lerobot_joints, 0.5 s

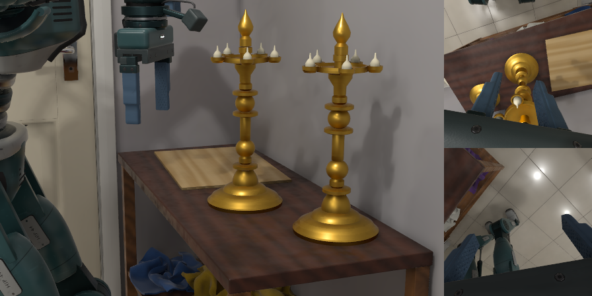R joints 97 95 -90 129 -86 95 -127, 301 -389 1020, 1 0 -100, -33 -94 -1, 110. L joints 108 33 -78 116 114 -102 -107, 338 89 1148, 0 0 -100, 26 97 0, 42. Torso joints 423. Base. Camera 341 -1462 1199, 6 97 -22, 100 -7 0
{"right_j1.pos": 96.8, "right_j2.pos": 95.4, "right_j3.pos": -90.0, "right_j4.pos": 129.1, "right_j5.pos": -86.2, "right_j6.pos": 95.3, "right_j7.pos": -126.8, "right_grip.pos": 100, "left_j1.pos": 108.2, "left_j2.pos": 32.8, "left_j3.pos": -78.4, "left_j4.pos": 116.2, "left_j5.pos": 113.5, "left_j6.pos": -101.6, "left_j7.pos": -107.4, "left_grip.pos": 38, "t1.pos": 423.1, "forward.pos": 0.0, "left.pos": 0.0, "turn_left.pos": 0.0}

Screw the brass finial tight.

{"done": true}
